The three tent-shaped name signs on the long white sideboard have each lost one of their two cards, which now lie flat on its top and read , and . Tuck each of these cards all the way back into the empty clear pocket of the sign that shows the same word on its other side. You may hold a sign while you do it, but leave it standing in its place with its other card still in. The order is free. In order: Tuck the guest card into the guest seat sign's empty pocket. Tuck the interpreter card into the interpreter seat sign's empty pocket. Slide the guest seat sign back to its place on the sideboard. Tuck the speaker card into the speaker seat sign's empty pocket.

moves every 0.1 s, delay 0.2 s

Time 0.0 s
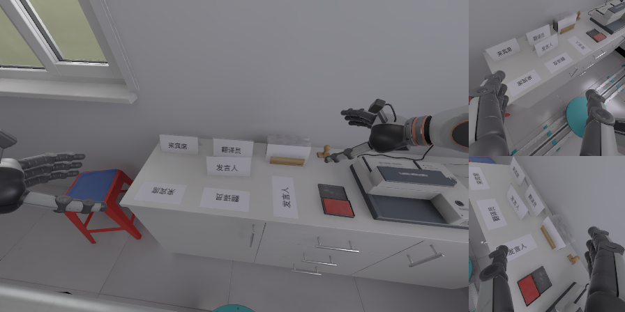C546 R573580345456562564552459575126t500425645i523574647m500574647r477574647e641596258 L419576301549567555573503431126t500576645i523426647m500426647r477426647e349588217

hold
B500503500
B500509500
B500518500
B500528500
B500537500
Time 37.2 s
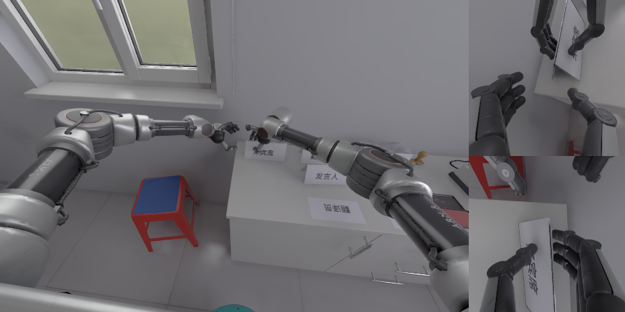C546 R523644410471587540508461592023t500475645i523516646m500516646r477516646e581582313 L496637413569562538506548412077t500547646i523452647m500453647r477453647e409565329

R499502485 L496483501
R498502482
R498502482 L500499500
R498502482
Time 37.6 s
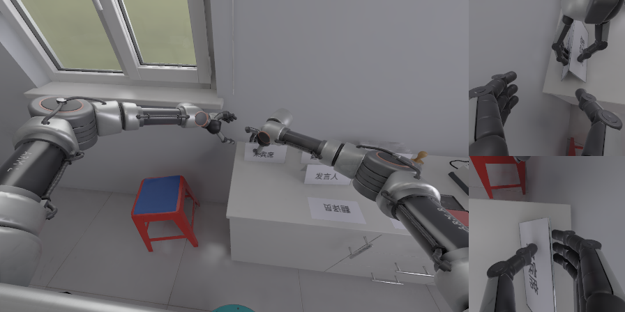C546 R522644406472587540508461592023t500475645i523515646m500516646r477516646e586583311 L493626414569562538506548412097t500558645i523443647m500443647r477443647e404558328

R498502481
R498502481e515501494
R498502481
R498502481
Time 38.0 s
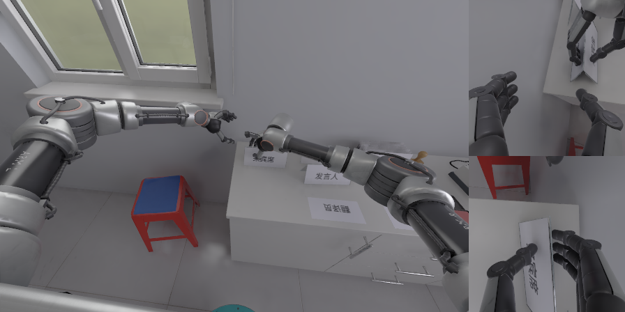C546 R521644398472587540508460591023t500475645i523515646m500516646r477516646e593585309 L493625413569562538506548412098t500559645i523443647m500443647r477443647e404558328

R498502481
R498502481r500493498
R498502481
R498502482
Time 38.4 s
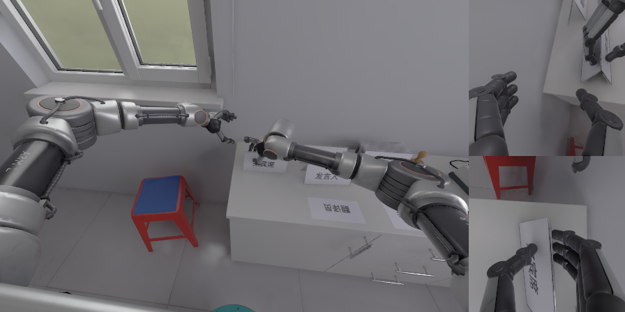C546 R521644390472587540508460591023t500475645i523515646m500516646r477516646e598585306 L493625413569562538506548412098t500559645i523443647m500443647r477443647e404558328

R498502484
R499502488
R499502492
hold
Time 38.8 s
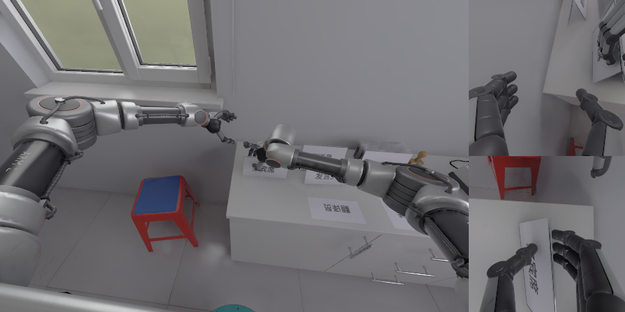C546 R520644382472587540508460591023t500475645i523515646m500516646r477516646e602587304 L493625413569562538506548412098t500559645i523443647m500443647r477443647e404558328

hold
hold
Rt500505499i500496499m500496499r500496499 L501500496500500501500
Rt500501500i500499500m500499500r500499500 L502500492500499502500
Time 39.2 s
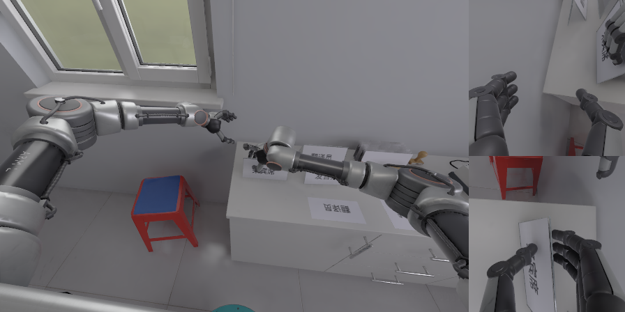C546 R520644380472587540508461592023t500475645i523515646m500516646r477516646e603588303 L493625413569562538506548412098t500559645i523443647m500443647r477443647e404558328

Rt500499500i500501500m500501500r500501500 L503501488501499503500
R500501499t500498500i500501500m500501500r500502500 L503501486501498504500e510465501
R500500499t500497500i500502500m500502500r500502500 L506503480500499504500e506475500
R500498500t500497500i500502499m500502499r500502499 L507503476499500504500e480515494
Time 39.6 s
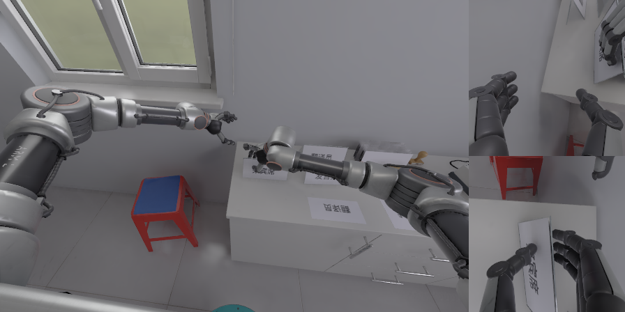C546 R520644380472587540508461592025t500474645i523517646m500517647r477517647e603588303 L493625410567563539505548413098t500559645i523443647m500443647r477443647e405552328

R500493501t500490500i500511500m500512500r500512500e500499500 L506503467500498506500e464542490
R499487501t500486500i500517500m500517500r500517500e502490503 L504502459502496508500
R500479499t500487500i500517500m500517500r500516500 L508501452503496509500
R502472499t500493500i500511500 L512502449502497510500
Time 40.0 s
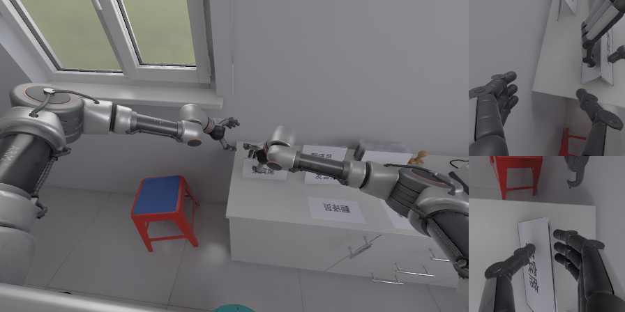C546 R519643380471587540508461592033t500470645i523521646m500521646r477522647e603587303 L496627399560569540503548412098t500559645i523443647m500443647r477443647e399554326

R502466499t500498500m500505500 L512502449502497510500
R501461499r500502500 L511504449502496510500e507502503
R501458498 L511504449502496511500
R502455499 L511504449501496511500
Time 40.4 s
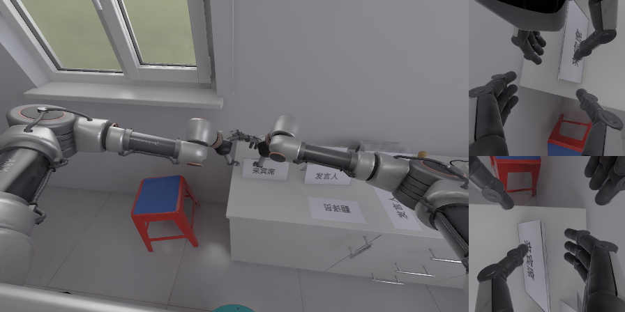C546 R520631380471587540508460591060t500460645i523537646m500537647r477537647e605581305 L500627378547575546501552415098t500559645i523443647m500443647r477443647e394562324

R504458507e500473506 L512505448501496511500e527501510
R504462516 L512505448501497512500e536498512
R504468527 L511505448501497512500e542498512
R504473537500501500500 L511505449501496512500e547500511
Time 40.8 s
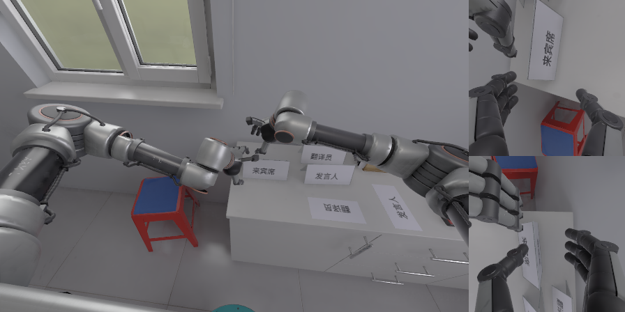C546 R521612380471587540508460591060t500460645i523538646m500538647r477538647e606571307 L504629356533580551498554416098t500559645i523443647m500443647r477443647e402562327

R505476541 L511505451501496512500e552502509
R505479540500501500500 L510505453501497511500e552503506
R504482533 L508504460501497509500
R502486525 L506503470501498508500
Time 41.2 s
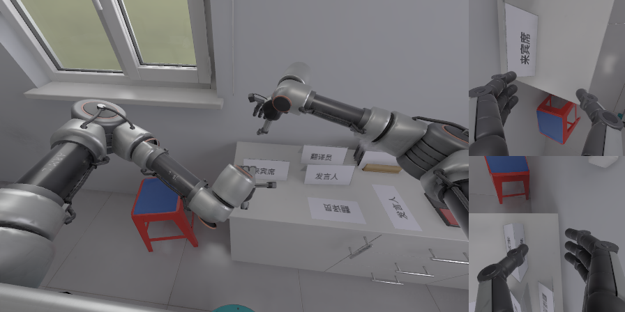C546 R523600395472587540509461592060t500460645i523538646m500538647r477538647e599562311 L509630334517582554494556417098t500559645i523443647m500443647r477443647e421563332

R501493514 L503502483
hold
R501500501
hold
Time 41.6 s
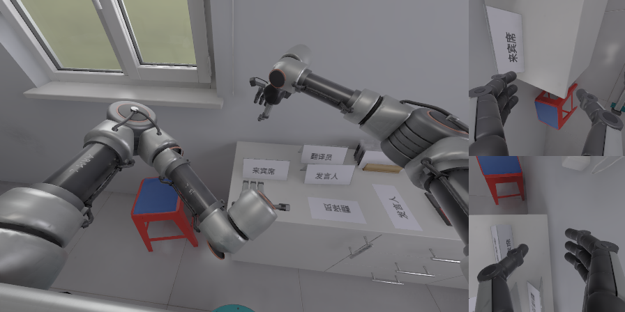C546 R524594406472587539509461592060t500460645i523538646m500538647r477538647e590558314 L511631321507582556491557418098t500559645i523443647m500443647r477443647e436564332

hold
hold
B501497500
B501490500
B500478500
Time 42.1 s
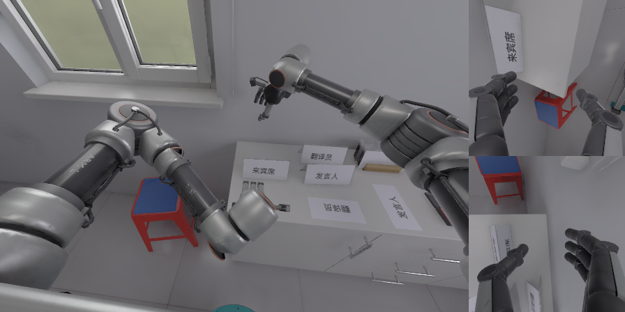C546 R524594406472587540509461592060t500460645i523538646m500538647r477538647e591558314 L511631321507583556491556418098t500559645i523443647m500443647r477443647e436564332

L503500499 B500465500
B500454500
B500446500
B501441500
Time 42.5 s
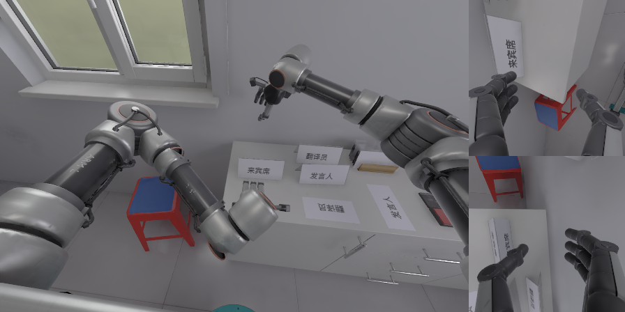C546 R524594406472587540509461592060t500460645i523538646m500538647r477538647e592558314 L512631321507583556491556418098t500559645i523443647m500443647r477443647e438564332

B501437501
B500436501
B500438500
B501442500
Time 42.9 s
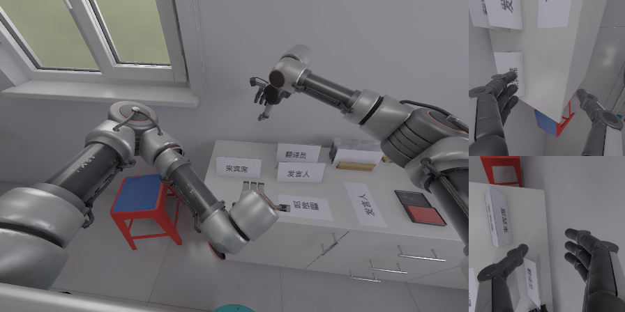C546 R524594406472587540509461592060t500460645i523538646m500538647r477538647e591558314 L512631321507583556491556418098t500559645i523443647m500443647r477443647e437564332

B501448500
B500457500
B500468500
B500479500
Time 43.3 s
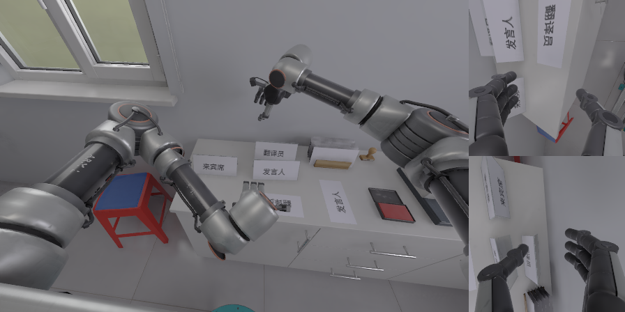C546 R524594406472587540509461592060t500460645i523538646m500538647r477538647e590558314 L511631321506583556491556418098t500559645i523443647m500443647r477443647e436564332

B500491500
hold
hold
hold
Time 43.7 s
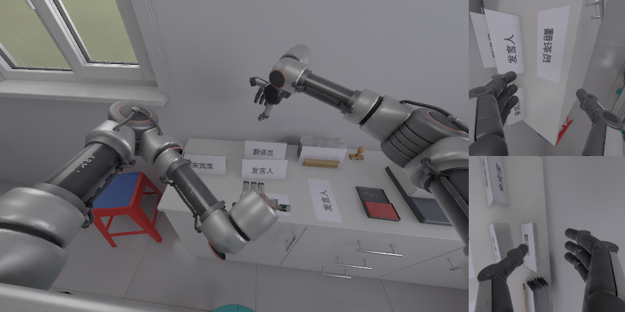C546 R524594406472587540509461591060t500460645i523538646m500538647r477538647e590558315 L511631321506583556491556418098t500559645i523443647m500443647r477443647e436565332

hold
hold
hold
hold
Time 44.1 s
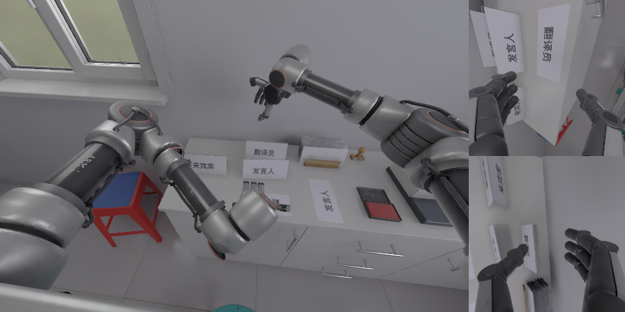C546 R524594406472587540509461592060t500460645i523538646m500538647r477538647e591558314 L512631321507583556491556418098t500559645i523443647m500443647r477443647e437565332

hold
hold
L503510501
L506520503
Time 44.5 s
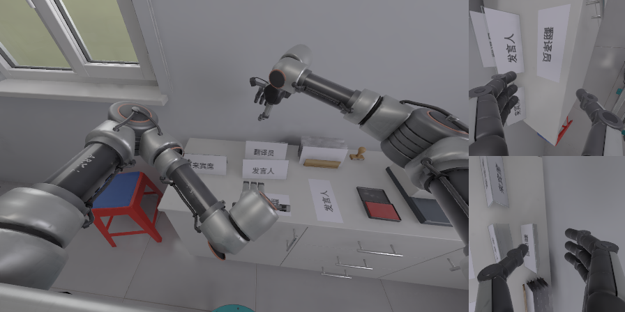C546 R524594406472587540509461592060t500460645i523538646m500538647r477538647e591558314 L512631321507583556491556418098t500559645i523443647m500443647r477443647e437565332

L506530506
L504537507e506519496
L503539508500500500500
L502536508
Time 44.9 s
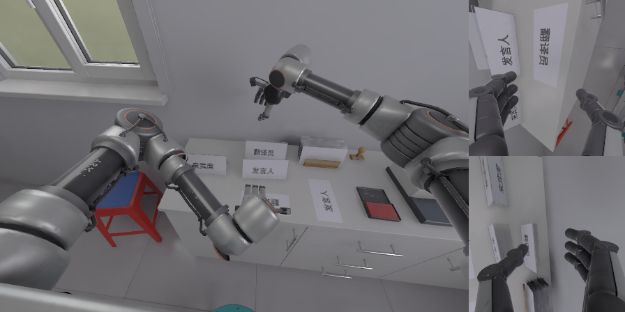C546 R524594406472587540509461592060t500460645i523538646m500538647r477538647e591558314 L513639322506583556491556418098t500559645i523443647m500443647r477443647e438570331

L501532506
L500526505e501512497
L500520503
L500514502
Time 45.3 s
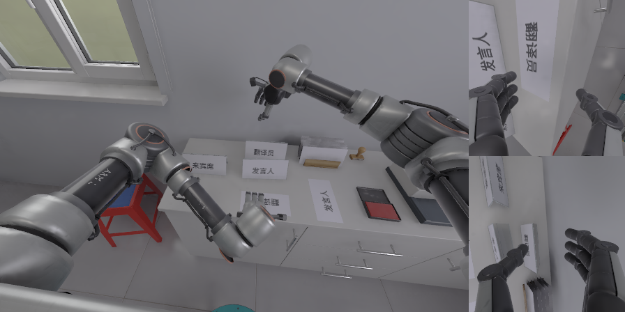C546 R524594406472587540509461592060t500460645i523538646m500538647r477538647e591558314 L514655325506583556491556418098t500559645i523443647m500443647r477443647e439579330

hold
hold
L500500500
hold
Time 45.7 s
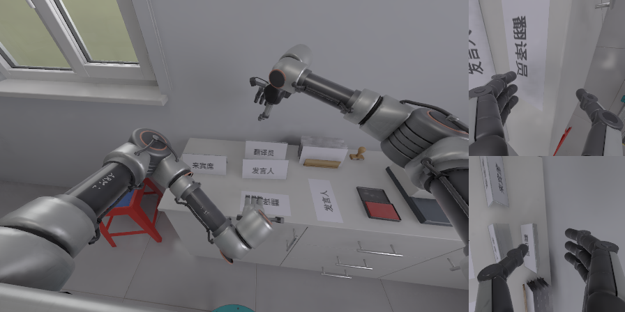C546 R524594406472587540509461592060t500460645i523538646m500538647r477538647e591558314 L514661326506583556491556418098t500559645i523443647m500443647r477443647e440581329

hold
hold
L500505501
L500510502
L500513503
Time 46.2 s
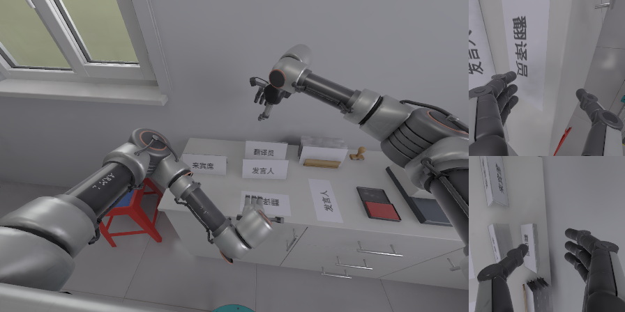C546 R524594406472587540509461592060t500460645i523538646m500538647r477538647e591558314 L514661327506583556491556418098t500559645i523443647m500443647r477443647e440581329

L500513502
L500510501
L500507499
L500504493e503502499
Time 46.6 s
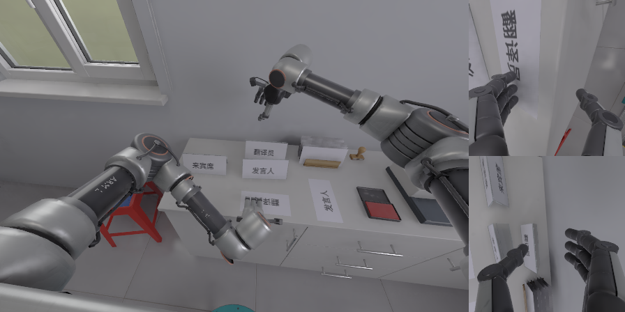C546 R524594406472587540509461592060t500460645i523538646m500538647r477538647e591558314 L514667327506583556491556418098t500559645i523443647m500443647r477443647e440584328

L499503487
L498502481i500502500m500502500e499513495
L497501477e496521492
L497501477i500503500m500503500r500503500e498518493
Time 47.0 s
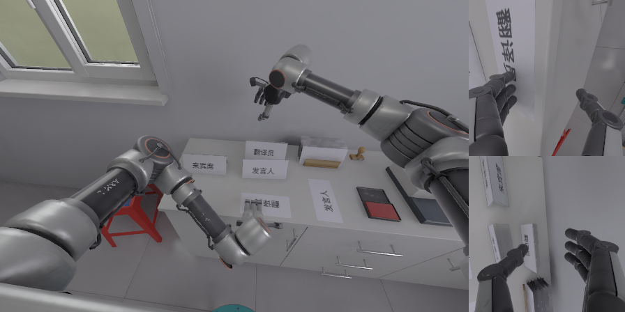C546 R524594406472587540509461592060t500460645i523538646m500538647r477538647e591558314 L514668324506582556491557418101t500559645i523440647m500440647r477441646e441586327

L497501479i500503500
L498501484i500503500m500503500r500503500
L499500489m500503500r500503500
L499497493i500503501r500503501
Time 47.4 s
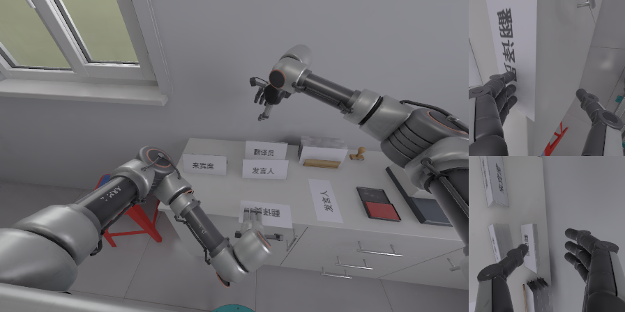C546 R524594406472587540509461592060t500460645i523538646m500538647r477538647e591558314 L513668315507582556491557418100t500559645i523441646m500441646r477441646e440593324

L500494497m500503501r500503501
L500492500i500501501m500501501r500501501
L500492500i500499500m500499500r500499500
L500495500
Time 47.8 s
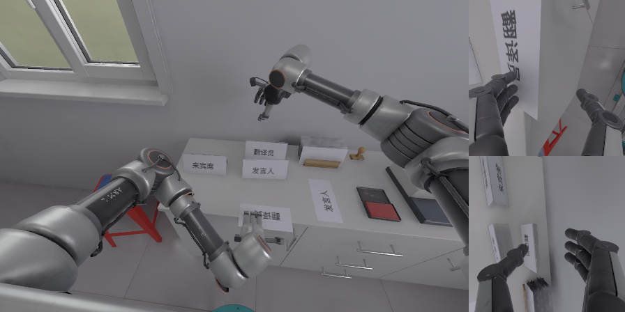C546 R524594406472587540509461592060t500460645i523538646m500538647r477538647e591558314 L513666313506583556491556418098t500559645i523444647m500444647r477444647e440594324

hold
hold
hold
L499500500502502499500t500494500i500505500m500506500r500505500
L499500500505504498500t500488500i500511500m500512500r500511500e500498501
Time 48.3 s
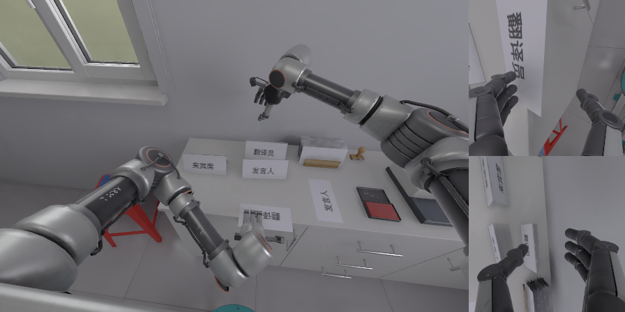C546 R524594406472587540509461592060t500460645i523538646m500538647r477538647e591558314 L513664313506583556491556418099t500559645i523443647m500443646r477443647e440593324

L498500501508506496500t500488500i500511500m500513500r500512500
L497500501511507494500i500511500m500513500r500512500e491507498
L496500501512508494500t500495500i500512500m500512500r500512500e485515494
L495500502512509494500t500495500i500512500m500512500r500512500e481517492
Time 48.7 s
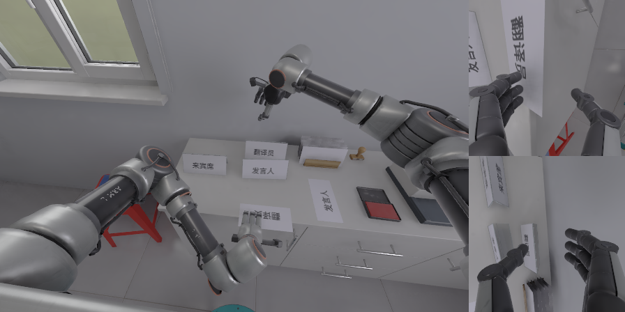C546 R524594406472587540509461592060t500460645i523538646m500538647r477538647e591558314 L512664313514577562488564424077t500549645i523453647m500455646r477454647e439593325

L495500502512509494500t500493500i500512500m500512500r500512500e480516492
L496500502513509493500t500492500i500512500m500512500r500512500e480515491
L497500502513509493500t500489500i500512500m500512500r500512500e480514491
L496501502513509494500t500488500i500513500m500512500r500513500e480513491
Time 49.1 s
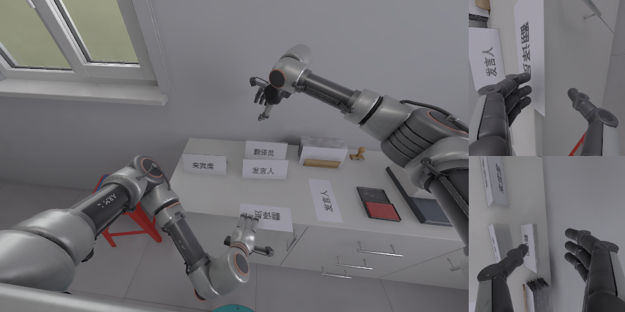C546 R524594406472587540509461592060t500460645i523538646m500538647r477538647e591558314 L511663314529563572485577438057t500543645i523467647m500469646r477468647e432599322

L495501502512509494500t500488500i500511500m500506500r500511500e479512491
L496500502512509493500t500488500i500506500m500505500r500506500e479511491
L496500502513509493500t500488500i500504500m500504500r500503500e480510490
L496500502513509493500t500494500m500501500e480508490
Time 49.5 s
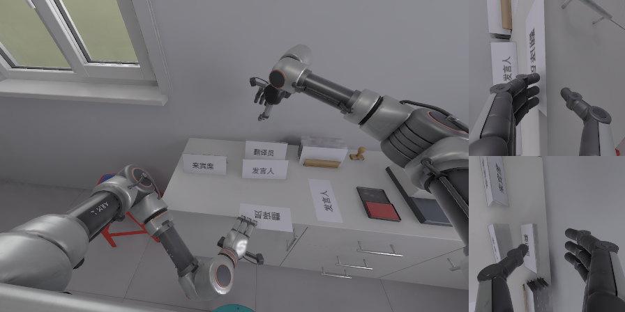C546 R524594406472587540509461592060t500460645i523538646m500538647r477538647e591558314 L510663315544546577486589456033t500531645i523481647m500480647r477482647e424605318

L496500503512509494500t500497499i500504499m500503499r500503499e481507491
L496501503512509494500t500498500i500501500m500501500r500501500e482507491
L496501503512509493500i500501500r500501500e483506491
L497500502512509493500t500494498i500502499m500502499r500503499e485505491
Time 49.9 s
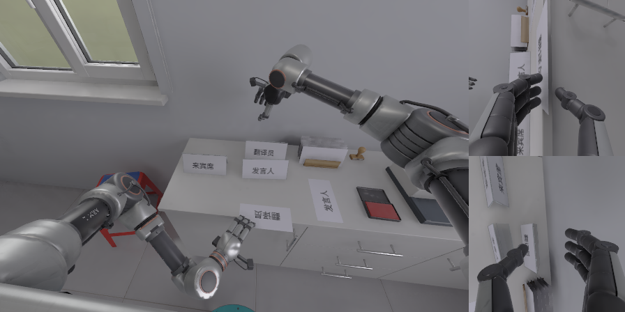C546 R524594406472587540509461592060t500460645i523538646m500538647r477538647e591558314 L508662316558526578490596475022t500523645i523485647m500484646r477484647e415608314

L497500502511509494500t500498500i500499500m500500501r500499500e487504492
L497501503510508495500t500499500i500500499m500501500r500500499e488504493
L498501503508506496500t500496499i500502499m500502499r500502499e491503494
L498501504505503498500t500500501i500499500m500500499r500499500
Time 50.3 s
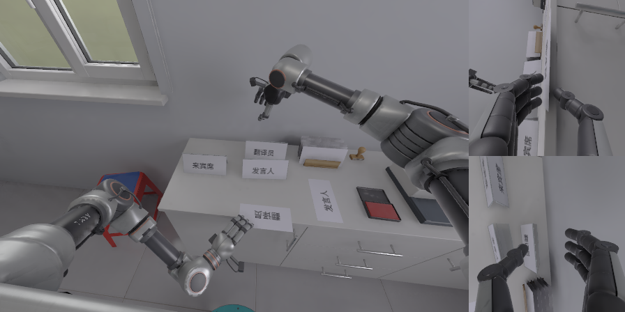C546 R524594406472587540509461592060t500460645i523538646m500538647r477538647e591558314 L507662317569507572497600493018t500519644i523485646m500484647r477485646e408611310

L500500503502502499500t500497499i500501500m500502500r500501500e495502496
L501500503t500493497i500503499m500503499r500503499e494504495
L500501502t500490497i500505499m500505499r500505499e494504495
L500501502t500501501i500498501m500498501r500498501e495503495
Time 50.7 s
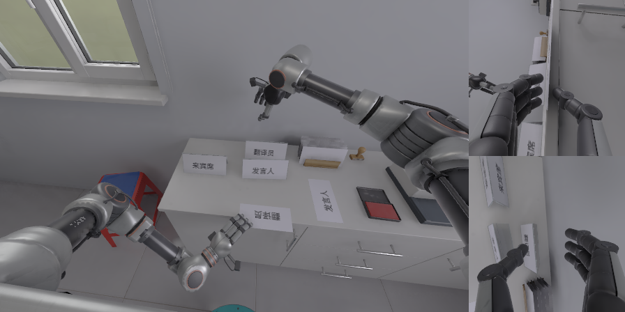C546 R524594406472587540509461592060t500460645i523538646m500538647r477538647e591558314 L507663318572500569500600500014t500518644i523486646m500486646r477486646e405612307

hold
L500500500m500496501
hold
Li500499500
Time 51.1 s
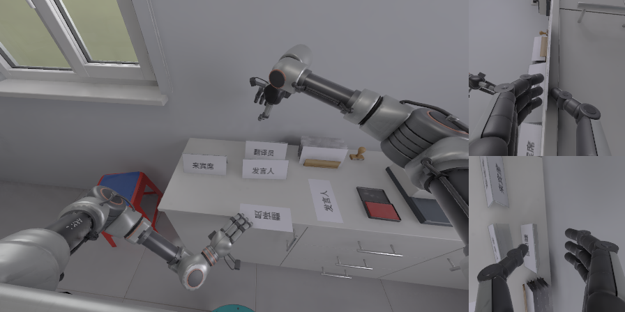C546 R524594406472587540509461592060t500460645i523538646m500538647r477538647e591558314 L507663318572500569500600500012t500515644i523486646m500486646r477486646e403613306

Lt500499501i500503500m500502500r500502500
Lt500496501i500505500m500504500r500505500
Lm500504500
Lt500495500i500505500m500505500r500505500
Lt500494500i500505500m500505500r500505500
Lt500494500i500505500m500505500r500505500
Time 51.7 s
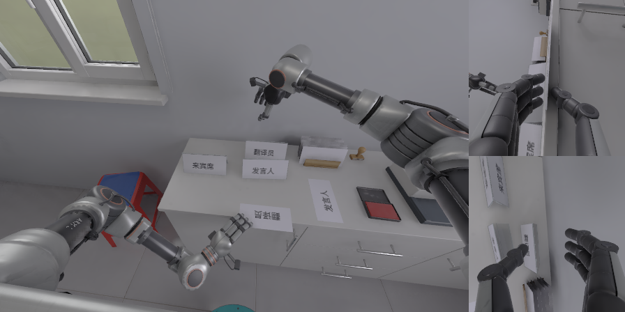C546 R524594406472587540509461592060t500460645i523538646m500538647r477538647e591558314 L507663318572500569500600500009t500514645i523488647m500487646r477488647e403613306

Lt500495500i500505500m500505500r500505500
Lt500499500i500501500m500501500r500501500
Lt500495497i500502498m500501499r500502498
Lt500490494i500504497m500503497r500505497
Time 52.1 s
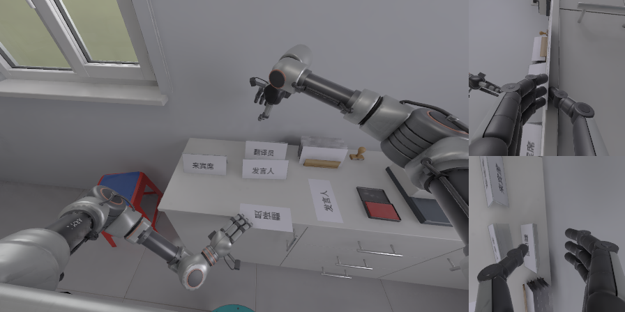C546 R524594406472587540509461592060t500460645i523538646m500538647r477538647e591558314 L507663318572500569500600500000t500509645i523493647m500493647r477493647e403613306

Lt500488493i500506497m500505497r500506497
Lt500489495
hold
hold
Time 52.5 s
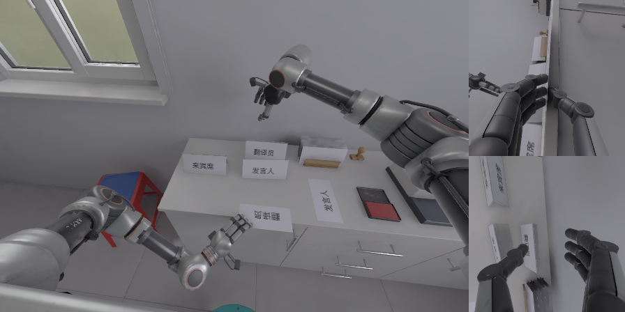C546 R524594406472587540509461592060t500460645i523538646m500538647r477538647e591558314 L507663318572500569500600500000t500507644i523494646m500493645r477494646e403613306

R502509501 L500494500
R503518502500501500500 L500487500e490498497
R504527502 L500478500499500501500e480498492
R503532503 L499470500498500503500e475496490
R502532503 L499463500497500504500
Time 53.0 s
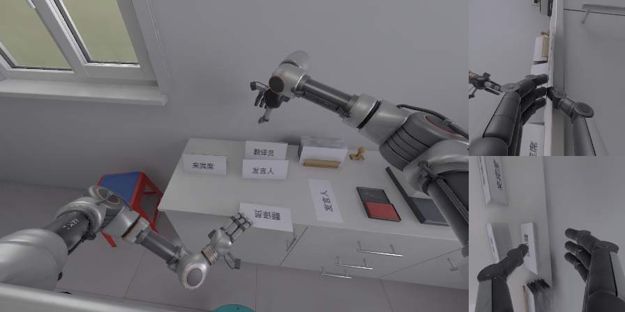C546 R525599406472587540510461591060t500460645i523538646m500538647r477538647e591560314 L507659318572501569499600499000t500507644i523494646m500493645r477494646e401613305

R500530503500501500500 L499460501496500504500
R499529503 L497459504495499504500
R498529503 L494461509494499504500e484477507
R498529503 L487465517494498503500e482472508
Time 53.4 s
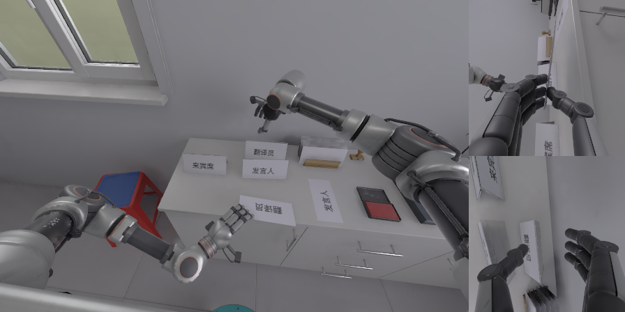C546 R525613408473587540511461592060t500460645i523538646m500538647r477538647e590567314 L506643319572509569493600494000t500507644i523494646m500493645r477494646e392609303

R498528503 L481470524493496503500e478470505
R498527502 L476475530492495503500e475469500
R498525502 L473477534492494502500e473466498
R498521502 L472477535492494502500
